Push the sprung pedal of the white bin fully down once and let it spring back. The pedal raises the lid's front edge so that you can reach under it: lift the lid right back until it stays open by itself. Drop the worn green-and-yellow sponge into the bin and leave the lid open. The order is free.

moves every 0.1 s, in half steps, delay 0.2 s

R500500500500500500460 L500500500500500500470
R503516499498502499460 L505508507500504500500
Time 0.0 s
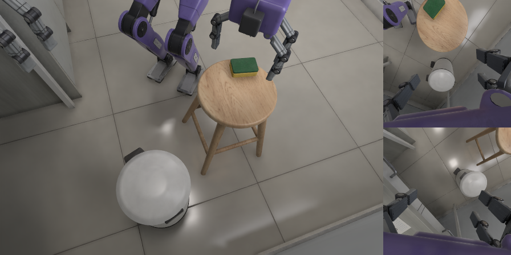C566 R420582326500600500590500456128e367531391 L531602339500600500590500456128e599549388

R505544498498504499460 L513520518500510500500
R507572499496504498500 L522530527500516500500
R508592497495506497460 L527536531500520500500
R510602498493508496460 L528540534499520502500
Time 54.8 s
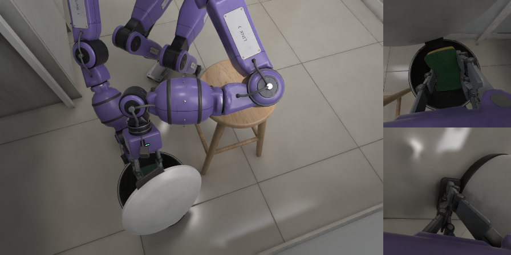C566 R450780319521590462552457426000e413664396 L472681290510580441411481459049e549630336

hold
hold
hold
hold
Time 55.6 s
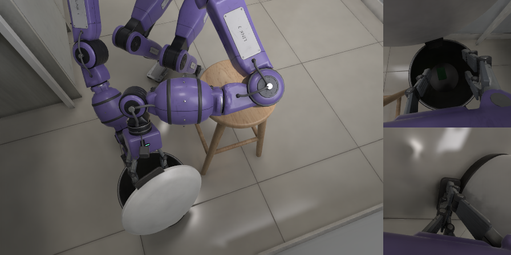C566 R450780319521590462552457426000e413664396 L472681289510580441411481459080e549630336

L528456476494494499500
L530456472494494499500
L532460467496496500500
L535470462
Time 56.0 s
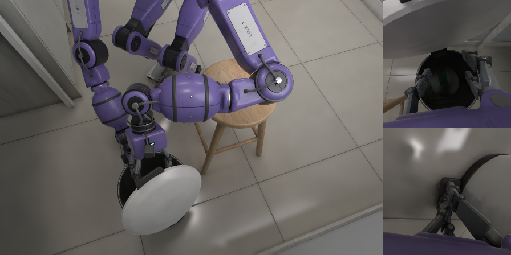C566 R450780319521590462552457426000e413664396 L478672285512577438412479457080e553625336

L536480455
R498504504 L534486455
R498488504 L529492461
R499468502 L523496467498500499500
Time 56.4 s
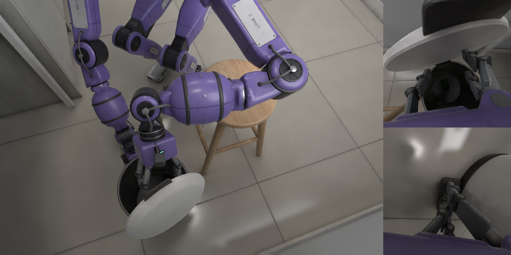C566 R450780319521590462552457426000e413664396 L485666276513576437413479456080e558617336

R496456503 L520496474
R492456507 L514498480
R487460516 L509498487
R488472514 L505500494
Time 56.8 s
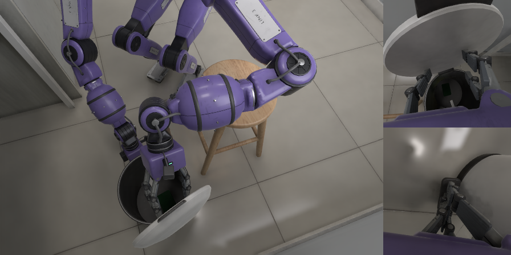C566 R449773320520590462552457426000e403664398 L490665269513576437412479456080e561613337

R495488506 L504500497
R499498502
hold
hold
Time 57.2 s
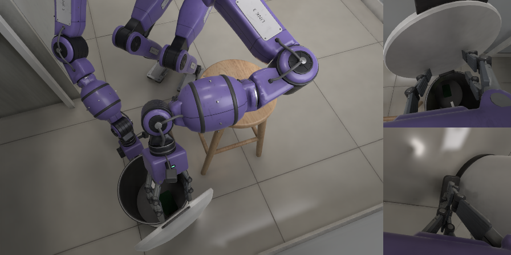C566 R447768322519590462552457426000e394663400 L491665268513576436412479457080e562612337

hold
hold
hold
L500498500
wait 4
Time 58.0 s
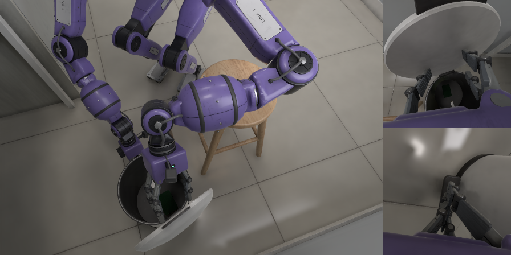C566 R447768322520590462552457426000e394663400 L491664268513576436412479457080e562612337

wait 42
R497480519500500500540 L504482522
R494458538500500500540 L511462544
R490444551500500500540 L516448557
R492440556500500500540 L518444563
R492438561500500500540 L518440567
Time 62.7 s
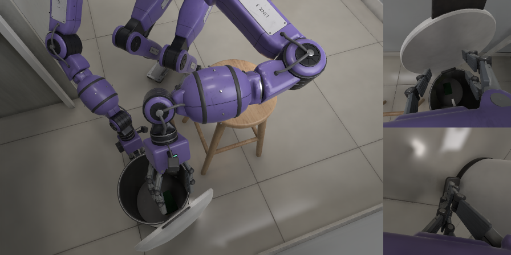C566 R447762328519590462552457426000e388663404 L493659274513576436412478457080e564608338

R492438556500500500540 L518440567
R491448549500500500540 L516450557
R494460538501500498530 L511462544
R498478521 L506480523
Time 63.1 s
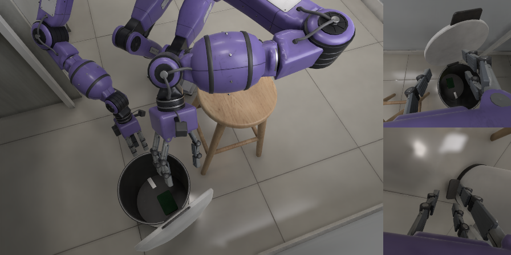C566 R445748340519590461552457426050e374661414 L497646289513576436412478457080e571592342

L503494508
hold
hold
hold
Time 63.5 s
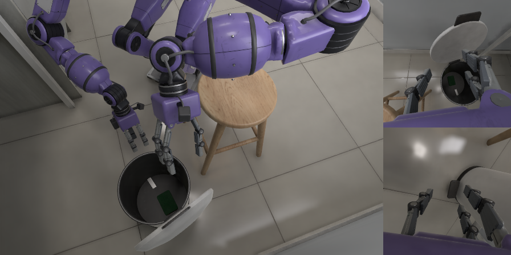C566 R444744344520590462552457426070e370660417 L498642294513576436412479457080e572582344

hold
hold
hold
hold
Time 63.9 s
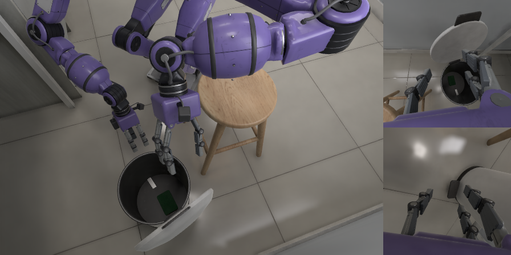C566 R444744344520590462552457426070e370660417 L498642293513576436412479457080e572582344

hold
hold
hold
hold
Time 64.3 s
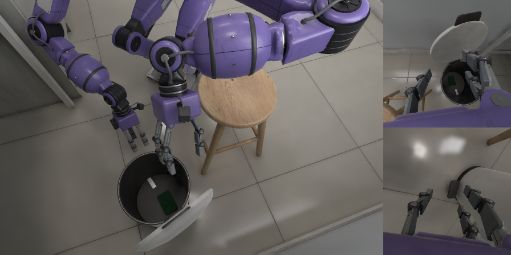C566 R444744344520590462552457426070e370660417 L498642293513576436412479456080e572582344

done
